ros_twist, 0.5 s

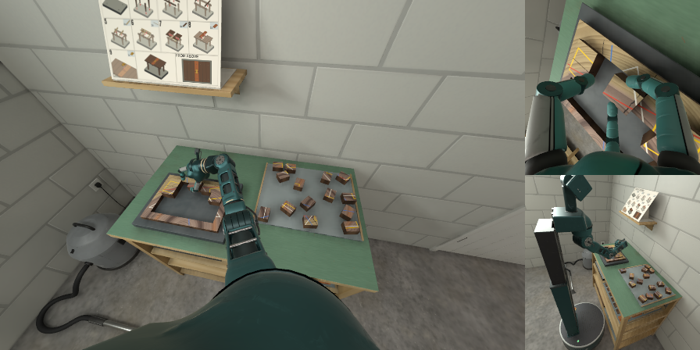R 537 436 98, 0 55 -84, 1 -84 -55, 52, tips 0 -39 152, 28 16 153, -28 16 153. Base. Camera 107 16 731, 64 13 -76, 20 -98 0

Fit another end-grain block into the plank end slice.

twist: {linear: {x: 0.007, y: -0.005, z: -0.028}, angular: {x: 0.00, y: 0.00, z: 0.00}}
gripper: {position: 0.038}
thumb: {thumb_x: 0.000, thumb_y: 0.000, thumb_z: 0.000}
index: {index_x: 0.000, index_y: 0.000, index_z: 0.000}
middle: {middle_x: 0.000, middle_y: 0.000, middle_z: 0.000}
cmd_vel: {linear: {x: 0.000, y: 0.000}, angular: {z: 0.000}}
